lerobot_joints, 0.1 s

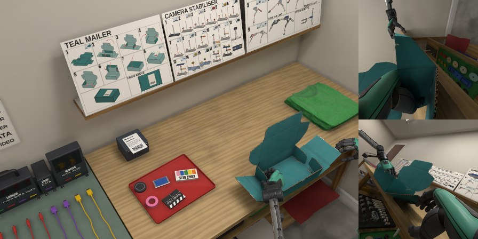R joints -13 41 4 88 138 -56 -105, 427 -283 873, 47 59 -65, 41 50 76, 45, tips 15 17 124, 21 77 125, 4 77 125, -13 77 121, -27 79 109. L joints 25 46 -45 103 67 -29 -87, 517 105 871, 76 -9 -64, 11 99 0, 0, tips 15 -37 124, 21 -50 125, 4 -51 125, -13 -50 122, -27 -54 109. Torso joints 321. Base. Camera -29 888 2019, 63 -40 -66, -55 -83 -2
{"right_j1.pos": -12.6, "right_j2.pos": 41.4, "right_j3.pos": 3.8, "right_j4.pos": 87.8, "right_j5.pos": 138.1, "right_j6.pos": -55.7, "right_j7.pos": -105.0, "right_grip.pos": 47, "right_thumb_x.pos": 14.8, "right_thumb_y.pos": 16.7, "right_thumb_z.pos": 124.4, "right_index_x.pos": 21.1, "right_index_y.pos": 76.8, "right_index_z.pos": 125.3, "right_middle_x.pos": 4.2, "right_middle_y.pos": 76.9, "right_middle_z.pos": 125.2, "right_ring_x.pos": -12.7, "right_ring_y.pos": 77.2, "right_ring_z.pos": 121.4, "right_little_x.pos": -27.2, "right_little_y.pos": 79.3, "right_little_z.pos": 109.4, "left_j1.pos": 24.6, "left_j2.pos": 45.7, "left_j3.pos": -44.7, "left_j4.pos": 102.5, "left_j5.pos": 67.3, "left_j6.pos": -29.3, "left_j7.pos": -87.0, "left_grip.pos": 0, "left_thumb_x.pos": 15.0, "left_thumb_y.pos": -36.8, "left_thumb_z.pos": 124.4, "left_index_x.pos": 20.7, "left_index_y.pos": -50.1, "left_index_z.pos": 125.4, "left_middle_x.pos": 3.9, "left_middle_y.pos": -51.0, "left_middle_z.pos": 125.3, "left_ring_x.pos": -12.8, "left_ring_y.pos": -49.6, "left_ring_z.pos": 122.1, "left_little_x.pos": -27.4, "left_little_y.pos": -54.2, "left_little_z.pos": 108.6, "t1.pos": 320.8, "forward.pos": 0.0, "left.pos": 0.0, "turn_left.pos": 0.0}

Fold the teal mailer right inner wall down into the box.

{"right_j1.pos": -7.2, "right_j2.pos": 44.2, "right_j3.pos": -0.6, "right_j4.pos": 88.1, "right_j5.pos": 136.8, "right_j6.pos": -56.2, "right_j7.pos": -101.0, "right_grip.pos": 47, "right_thumb_x.pos": 14.8, "right_thumb_y.pos": 16.8, "right_thumb_z.pos": 124.4, "right_index_x.pos": 21.1, "right_index_y.pos": 76.4, "right_index_z.pos": 125.3, "right_middle_x.pos": 4.3, "right_middle_y.pos": 76.5, "right_middle_z.pos": 124.9, "right_ring_x.pos": -12.6, "right_ring_y.pos": 77.0, "right_ring_z.pos": 121.2, "right_little_x.pos": -27.2, "right_little_y.pos": 79.5, "right_little_z.pos": 109.4, "left_j1.pos": 24.6, "left_j2.pos": 45.4, "left_j3.pos": -45.0, "left_j4.pos": 101.7, "left_j5.pos": 68.0, "left_j6.pos": -29.1, "left_j7.pos": -87.7, "left_grip.pos": 0, "left_thumb_x.pos": 18.1, "left_thumb_y.pos": -48.8, "left_thumb_z.pos": 120.5, "left_index_x.pos": 20.7, "left_index_y.pos": -49.0, "left_index_z.pos": 124.4, "left_middle_x.pos": 4.0, "left_middle_y.pos": -49.8, "left_middle_z.pos": 124.6, "left_ring_x.pos": -12.0, "left_ring_y.pos": -45.7, "left_ring_z.pos": 120.4, "left_little_x.pos": -27.3, "left_little_y.pos": -54.2, "left_little_z.pos": 108.6, "t1.pos": 320.1, "forward.pos": -0.1, "left.pos": 0.0, "turn_left.pos": 0.0}
